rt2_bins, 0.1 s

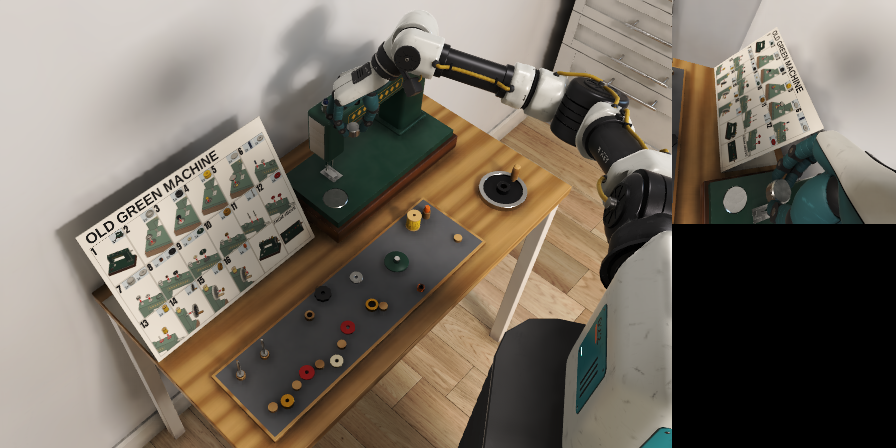R 458 -540 282, 0 0 -100, 94 33 0, 19, tips 15 30 124, 24 63 126, 6 64 125, -10 42 56, -22 42 51. Base. Camera 261 391 1222, 15 -59 -80, -97 -24 0

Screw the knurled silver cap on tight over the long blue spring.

0 137 120 135 128 128 128 245 128 128 128 128 128 128 128 128 128 128 128 128 128 128 128 128 128 128
